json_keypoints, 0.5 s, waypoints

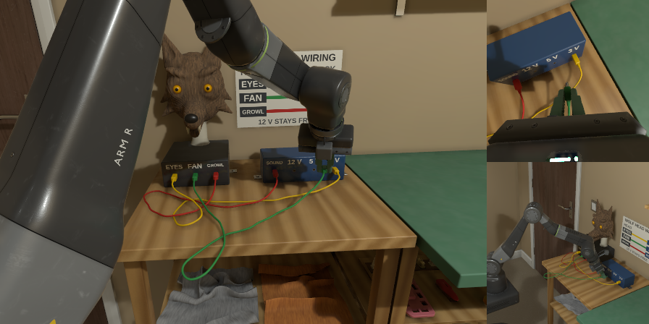R 597 -422 80, 47 -17 -86, -34 -94 0, 12. Camera -75 -206 347, 94 -3 -34, -4 -100 -3
{"arm": {"points": [540.0, -401.1, 183.9, 602.3, -406.9, 80.3, 591.5, -436.9, 80.4]}}

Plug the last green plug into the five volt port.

{"arm": {"points": [577.9, -422.4, 156.8, 639.0, -412.9, 53.5, 638.8, -432.9, 53.5]}}
